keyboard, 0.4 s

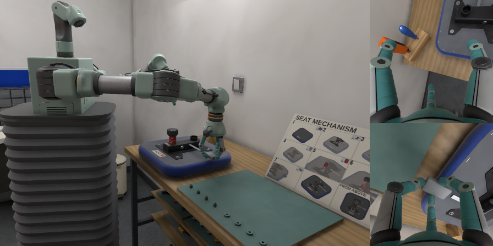R 129 388 1031, -1 100 -1, -54 0 84, 35, tips 0 -24 146, 22 13 147, -24 14 147. L -16 213 1456, 54 81 -23, -37 -1 -93, 142, tips 0 82 147, 71 -41 147, -71 -41 147. Base. Camera 479, 1 24 97, 100 -3 0

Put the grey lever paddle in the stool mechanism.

R> a6 f2 w10 i1 q1 x15
